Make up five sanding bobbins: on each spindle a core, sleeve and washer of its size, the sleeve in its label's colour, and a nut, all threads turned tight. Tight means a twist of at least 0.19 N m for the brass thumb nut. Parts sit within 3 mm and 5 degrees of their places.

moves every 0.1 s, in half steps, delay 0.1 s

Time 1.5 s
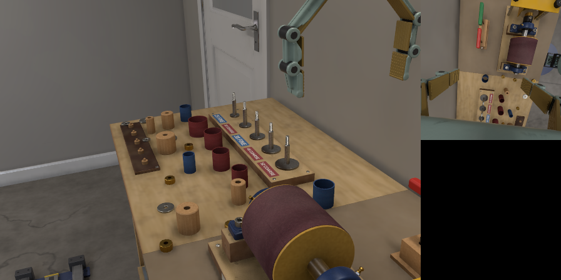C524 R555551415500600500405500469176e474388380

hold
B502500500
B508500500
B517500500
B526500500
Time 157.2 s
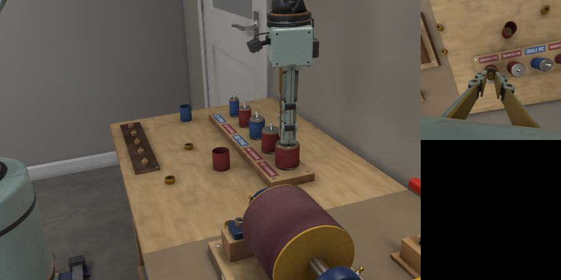C524 R540595475500600500516500599024e454431464

R500502500500578500500
R500502500500578500500
R500502500500578500500
R500502500500578500500
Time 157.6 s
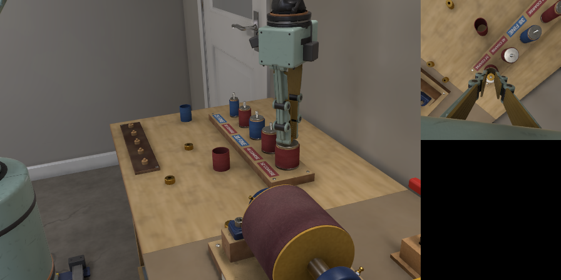C524 R540595475500600500569500573024e454431464

R500502500500578500500
R500502500500578500500
R500502500500578500500
R500502500500578500500
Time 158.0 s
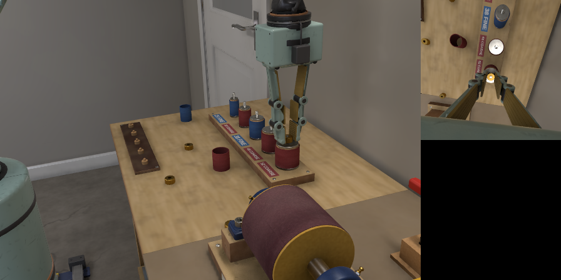C524 R540595475500600500598500521024e454431464

R500502500500576500500
R500502500500576500500
R500500500500578500500
R500500500500578500500
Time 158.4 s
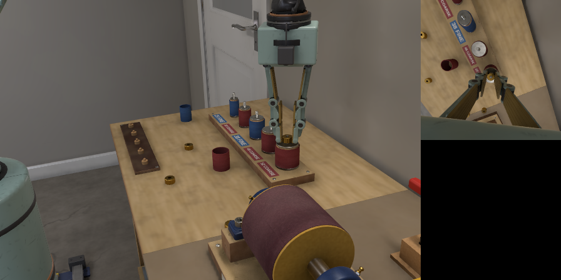C524 R540595475500600500593500462024e453431464

R500500500500578500500
R500500500500576500500
R500500500500566500500
R500500500500552500500
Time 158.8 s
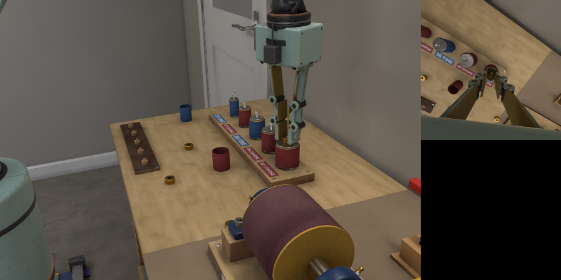C524 R540595475500600500558500419024e454431464

R500500500500544500500
R500500500500538500500
R500500500500524500500
hold
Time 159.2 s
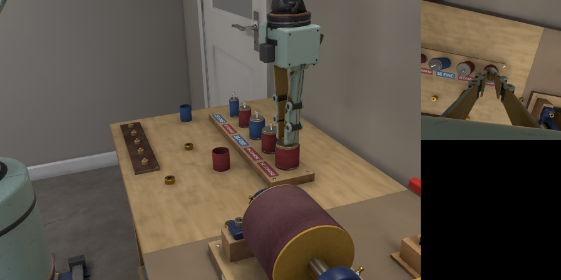C524 R540595475500600500534500406024e454431464

hold
R500500500500500500511
hold
hold
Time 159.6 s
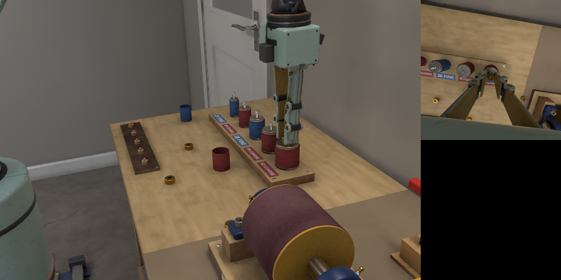C524 R540595475500600500533500406035e454431464

hold
hold
R500500500500484500500
R500500500500466500500
R500500500500446500500
